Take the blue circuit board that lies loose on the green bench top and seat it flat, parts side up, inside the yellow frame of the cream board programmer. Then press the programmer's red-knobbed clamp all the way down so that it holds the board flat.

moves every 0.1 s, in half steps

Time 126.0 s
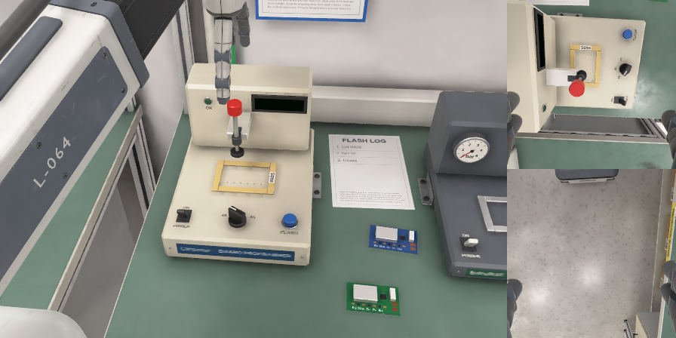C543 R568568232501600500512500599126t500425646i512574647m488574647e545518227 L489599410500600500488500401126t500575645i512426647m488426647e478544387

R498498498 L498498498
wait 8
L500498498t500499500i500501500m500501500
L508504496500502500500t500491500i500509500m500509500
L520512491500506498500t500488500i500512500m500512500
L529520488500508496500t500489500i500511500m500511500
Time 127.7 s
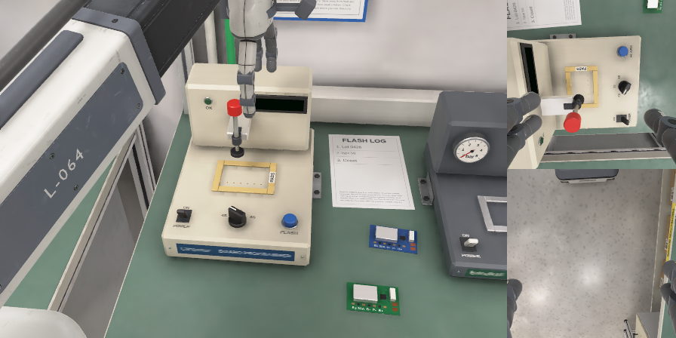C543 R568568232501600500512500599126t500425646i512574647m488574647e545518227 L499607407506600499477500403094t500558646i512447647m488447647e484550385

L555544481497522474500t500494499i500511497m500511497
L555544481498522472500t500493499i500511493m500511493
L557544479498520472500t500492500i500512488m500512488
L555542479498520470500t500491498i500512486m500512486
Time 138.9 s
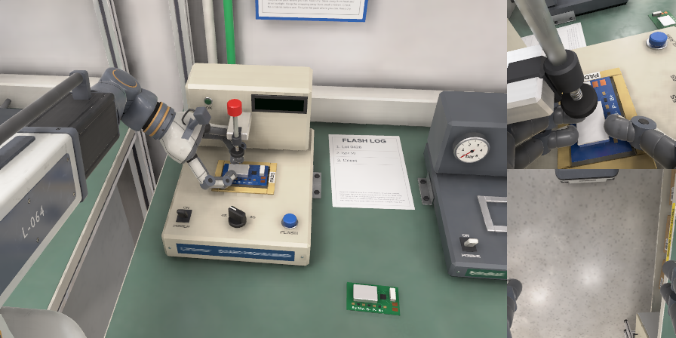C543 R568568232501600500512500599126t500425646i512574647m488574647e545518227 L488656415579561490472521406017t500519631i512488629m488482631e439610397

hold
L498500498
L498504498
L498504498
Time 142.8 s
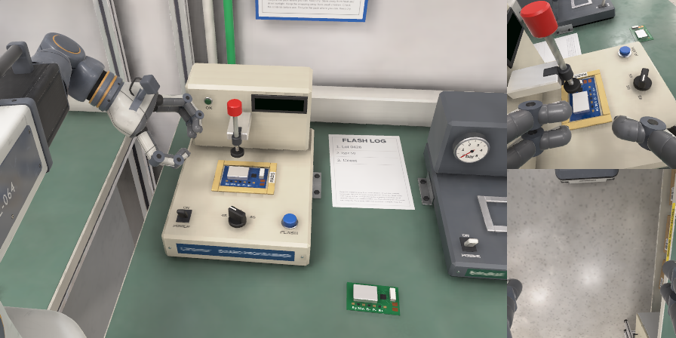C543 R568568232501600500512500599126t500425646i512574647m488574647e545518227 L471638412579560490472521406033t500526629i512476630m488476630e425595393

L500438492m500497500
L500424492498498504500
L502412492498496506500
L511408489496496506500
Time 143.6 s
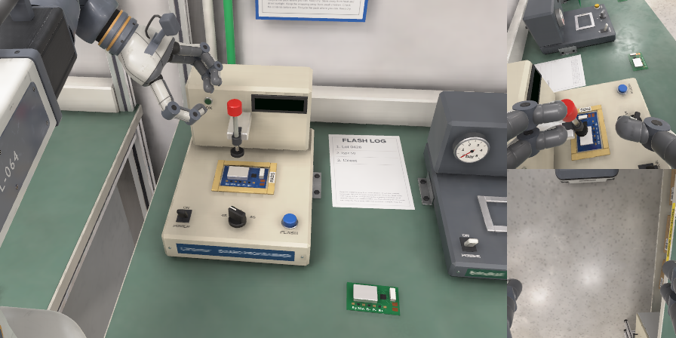C543 R568568232501600500512500599126t500425646i512574647m488574647e545518227 L482613408575565490473517405039t500528629i512472630m488473631e435573389

L550516493
L530526494
L512530495
L504530498
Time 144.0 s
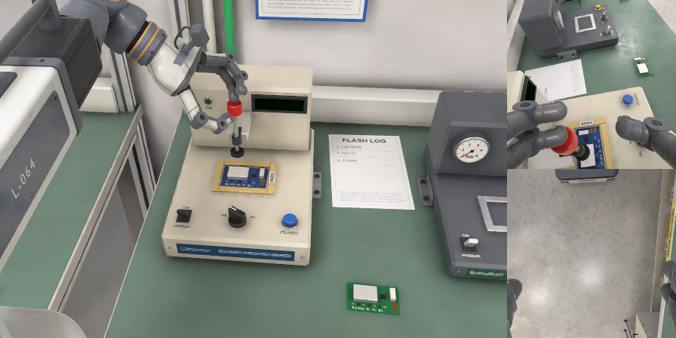C543 R568568232501600500512500599126t500425646i512574647m488574647e545518227 L490618407576564490473517405039t500528629i512472630m488473630e441577388

L498528498
L498536498m500500501
L498538500
L498536500
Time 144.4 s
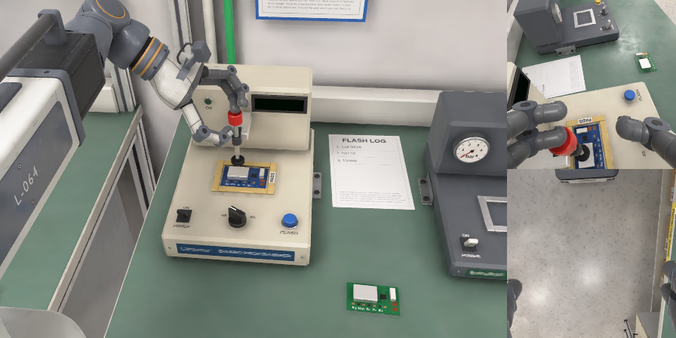C543 R568568232501600500512500599126t500425646i512574647m488574647e545518227 L490624407576564490473518405039t500529629i512472630m488472629e441582388

L498532500m500500502
L498530498
L498526498m500500502
L498522498m500500502
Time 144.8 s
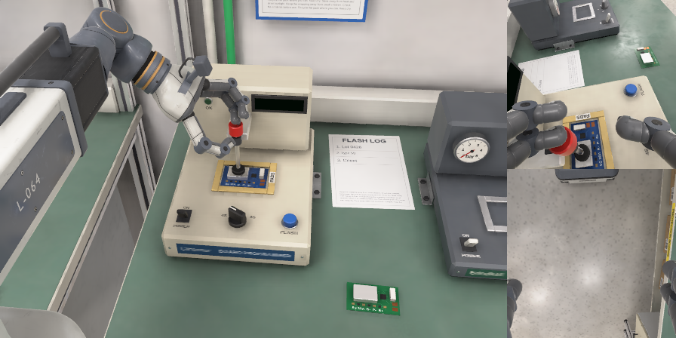C543 R568568232501600500512500599126t500425646i512574647m488574647e545518227 L490629407576564490473518405040t500529629i512472630m488472630e441586388

L498516500
L498516500
Lm500501503
L498512500
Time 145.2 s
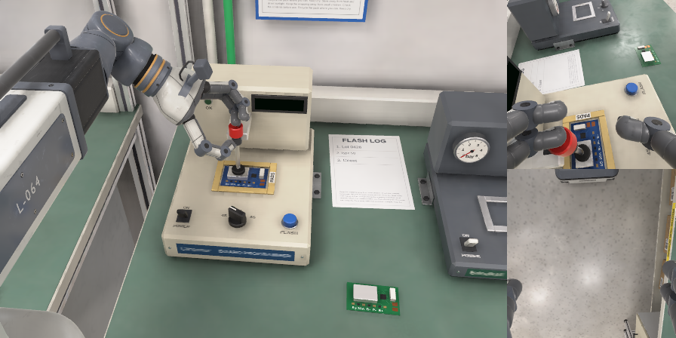C543 R568568232501600500512500599126t500425646i512574647m488574647e545518227 L490630407576564491473519406040t500529629i512472630m488472629e442587388

L496500500m500501504
L494484500
L486464501
L474444503t500504500i500496500m500496500
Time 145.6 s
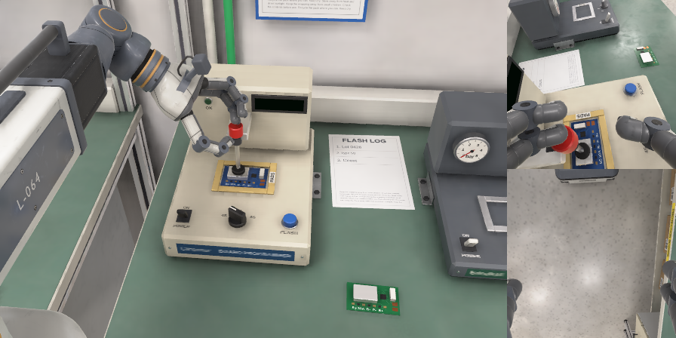C543 R568568232501600500512500599126t500425646i512574647m488574647e545518227 L489627407576565490473518405039t500529629i512472630m488472633e441584388

L450438505t500508506i500493506m500490506
L434440506t500509508m500490506
L430450506i500494506
L438458507i500496504
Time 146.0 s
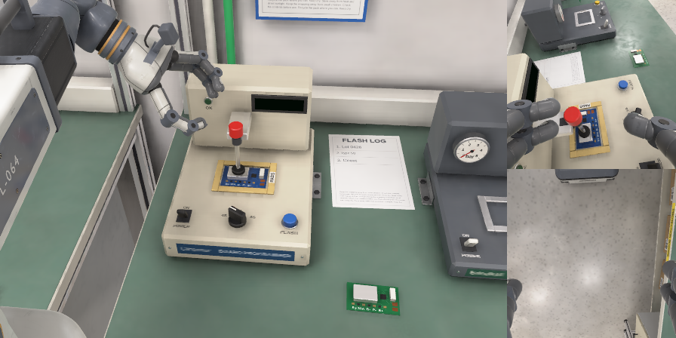C543 R568568232501600500512500599126t500425646i512574647m488574647e545518227 L478616408576565490473517405057t500537636i512465636m488463638e432576389

L450468505
L464474504t500501501
L480484501t500500499
Lt500500499
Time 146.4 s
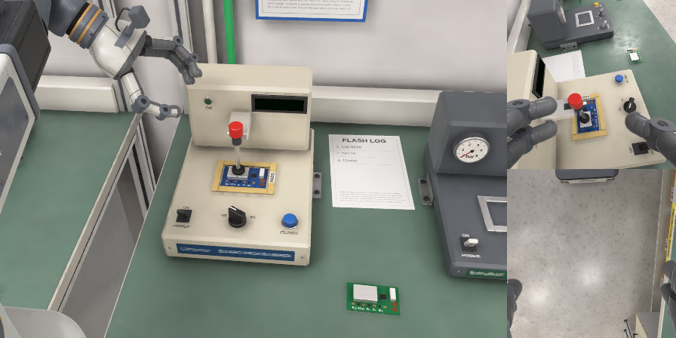C543 R568568232501600500512500599126t500425646i512574647m488574647e545518227 L470611410576564490473517405059t500538638i512462638m488462639e426572390

L498498498t500501500
hold
hold
hold
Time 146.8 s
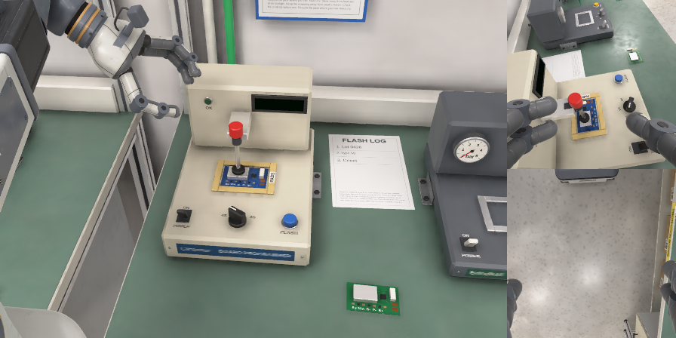C543 R568568232501600500512500599126t500425646i512574647m488574647e545518227 L470611410576564490473517405060t500539637i512462638m488462639e425572390

hold
hold
hold
hold
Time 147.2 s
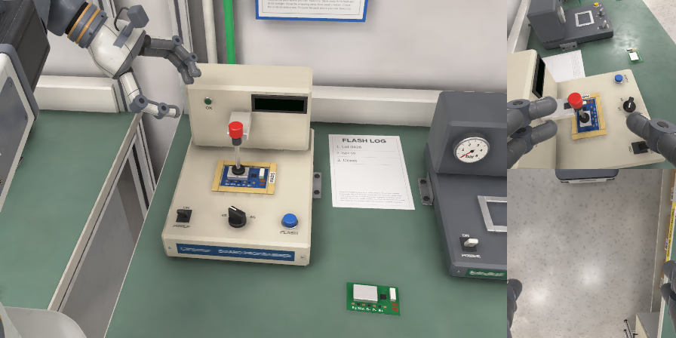C543 R568568232501600500512500599126t500425646i512574647m488574647e545518227 L470611410576564490473517405060t500539638i512462638m488462639e425572390

done
